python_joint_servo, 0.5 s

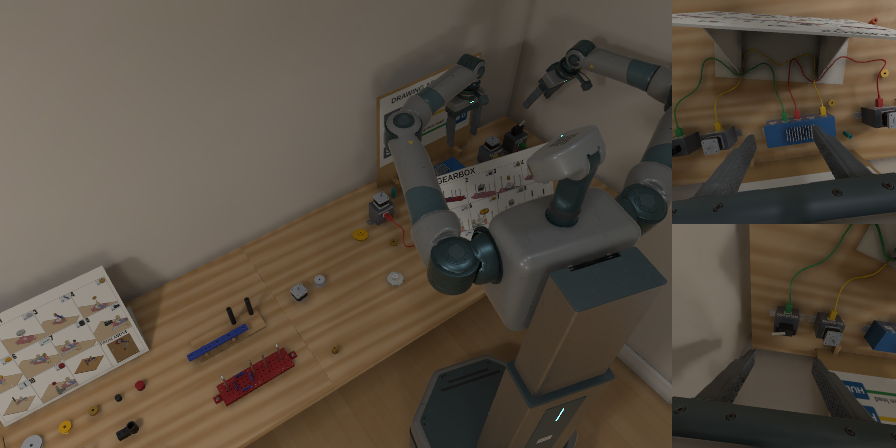R joints 106 56 -107 83 -86 62 -168, 760 -435 259, 42 11 -90, -25 97 0, 90. L joints 96 -2 -88 61 96 -95 78, 672 -100 259, -2 -1 -100, -25 97 0, 89. Torso joints 726. Base. Camera -567 654 1435, 64 -15 -75, -30 -95 -6
right.servo_j([1.856, 0.979, -1.876, 1.455, -1.507, 1.075, -2.925])
right.gripper.move(0.090)
left.servo_j([1.680, -0.038, -1.527, 1.068, 1.670, -1.657, 1.369])
left.gripper.move(0.089)
torso.move(0.726)
base.move(0.000, 0.000, 0.000)

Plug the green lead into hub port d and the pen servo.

finish()
